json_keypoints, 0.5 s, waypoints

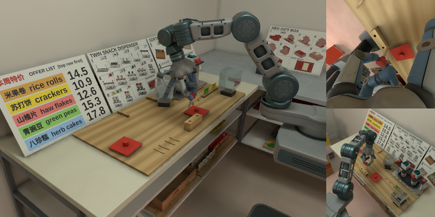R 523 178 150, -38 -14 -91, 24 -97 5, 24, tips 0 -20 157, 126 0 136, 0 23 159, 23 0 99. Base. Camera 11 1082 607, 53 -72 -45, -80 -60 2
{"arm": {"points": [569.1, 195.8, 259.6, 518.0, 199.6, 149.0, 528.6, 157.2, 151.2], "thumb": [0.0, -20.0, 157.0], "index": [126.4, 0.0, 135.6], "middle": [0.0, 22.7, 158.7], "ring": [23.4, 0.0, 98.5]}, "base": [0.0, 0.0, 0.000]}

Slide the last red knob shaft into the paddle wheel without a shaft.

{"arm": {"points": [540.5, 75.3, 278.9, 571.8, 80.6, 162.3, 574.7, 52.1, 165.4], "thumb": [0.0, -11.1, 153.0], "index": [125.8, 0.0, 136.1], "middle": [0.0, 9.2, 152.6], "ring": [23.3, 0.0, 99.2]}, "base": [-0.1, 0.0, 0.000]}
